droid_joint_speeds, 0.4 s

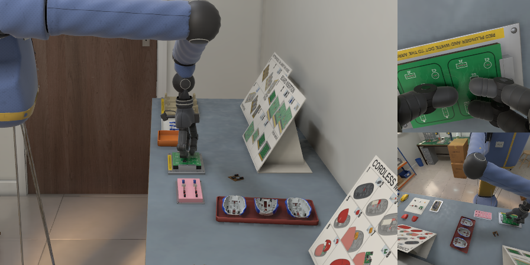R joints 90 6 -112 97 -70 -7 113, 672 128 810, 6 -2 -100, 38 93 0, 11, tips 0 -18 158, 15 15 157, -15 16 160. Torso joints 743. Base. Camera 327 -2058 1554, 17 94 -29, 99 -17 2

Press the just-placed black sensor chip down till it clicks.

[-0.02, -0.02, -0.02, -0.04, 0.01, -0.01, -0.01, 0.91, 0.000, 0.000, 0.000, 0.000, 0.003, 0.005, 0.000, 0.000, 0.000, 0.000, 0.000, 0.000, 0.000]
